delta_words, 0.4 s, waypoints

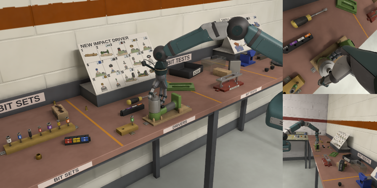R 45 574 1252, -40 80 -45, 54 60 59, 79, tips 15 -1 124, 21 94 126, 4 94 126. Base. Camera 690, -2 40 92, 100 4 0

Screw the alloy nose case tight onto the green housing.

R left 7 ccw 52 close 1t500500500i500500500 B500500500
